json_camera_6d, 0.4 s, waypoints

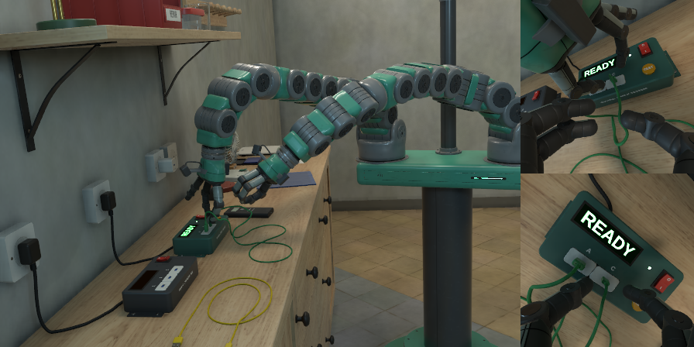R -131 102 1422, -10 96 25, -51 -27 82, 71, tips 0 -24 146, 12 103 128, -12 25 147. L -51 69 1406, -73 68 8, 33 25 91, 23, tips 0 22 130, 12 -20 131, -12 -17 130. Camera 1279, -8 -97 -22
{"right": {"position": [-0.131, 0.102, 1.422], "rotation": [-0.853, 0.050, -0.520, -0.513, -0.267, 0.816], "gripper": 0.071, "thumb": [0.000, -0.024, 0.146], "index": [0.012, 0.103, 0.128], "middle": [-0.012, 0.025, 0.147]}, "left": {"position": [-0.051, 0.069, 1.406], "rotation": [-0.595, -0.694, 0.405, 0.331, 0.248, 0.910], "gripper": 0.023, "thumb": [0.000, 0.022, 0.130], "index": [0.012, -0.020, 0.131], "middle": [-0.012, -0.017, 0.130]}}

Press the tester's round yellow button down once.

{"right": {"position": [-0.137, 0.079, 1.433], "rotation": [-0.857, 0.074, -0.511, -0.509, -0.289, 0.811], "gripper": 0.072, "thumb": [0.000, -0.025, 0.146], "index": [0.012, 0.103, 0.128], "middle": [-0.012, 0.025, 0.147]}, "left": {"position": [-0.051, 0.069, 1.405], "rotation": [-0.595, -0.694, 0.405, 0.331, 0.248, 0.910], "gripper": 0.040, "thumb": [0.000, 0.029, 0.130], "index": [0.012, -0.028, 0.131], "middle": [-0.012, -0.028, 0.131]}}
